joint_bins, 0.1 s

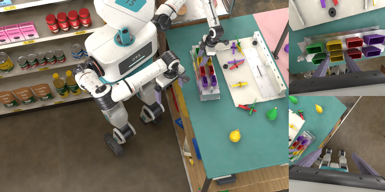R joints 122 10 -89 90 -59 96 -98, 373 14 367, 0 0 -100, 0 -100 0, 128. L joints 36 110 -65 127 104 -63 -110, 213 404 92, -14 -22 -97, 83 -56 0, 61. Torso joints 375. Base. Camera 964 -540 1728, -42 29 -86, 64 76 -6

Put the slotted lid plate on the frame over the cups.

128 128 128 128 128 128 128 255 131 132 132 129 133 123 126 122 128 128 128 128
